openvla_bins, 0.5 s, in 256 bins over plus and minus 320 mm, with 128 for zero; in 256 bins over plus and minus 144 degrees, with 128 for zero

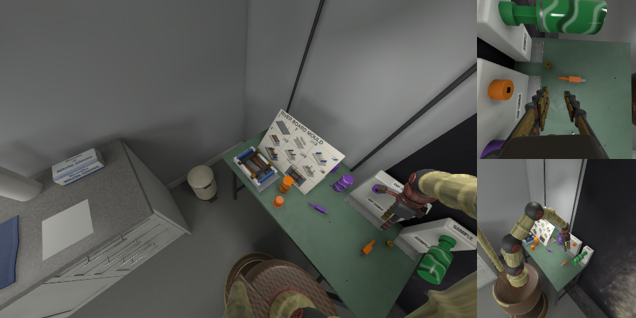R 629 268 671, 18 71 68, -74 56 -38, 35. Base. Camera 878, 0 -55 -83

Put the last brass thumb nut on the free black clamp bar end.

160 153 130 127 128 127 67 128 128 128
